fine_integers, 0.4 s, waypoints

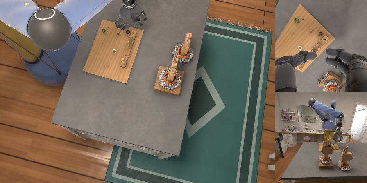R 721 -105 981, 4 0 -100, 83 55 3, 25, tips 0 -24 159, 15 23 160, -15 24 160. Base. Camera 884 -809 2147, -5 29 -96, 98 20 1
72109,-10517,98116,14684,27408,291,2541,0,-2444,15907,1517,2333,16017,-1517,2361,16042,0,0,0

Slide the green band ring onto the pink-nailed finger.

57605,-8538,90487,13118,28490,32,2562,0,-2454,15902,1517,2344,16009,-1517,2373,16034,-1,-3,-2
